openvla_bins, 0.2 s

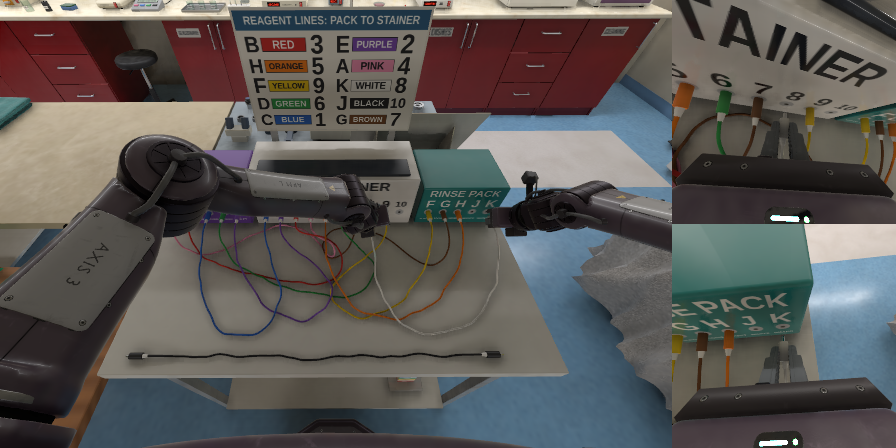R 430 -7 785, 0 9 100, 100 0 0, 12. L 94 -6 787, 23 6 97, 96 -19 -22, 12. Base. Head 0 50. Camera 661, 0 -64 -77

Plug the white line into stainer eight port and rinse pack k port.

128 128 128 128 128 128 0 128 128 128 128 128 128 0 128 128 128 128 128
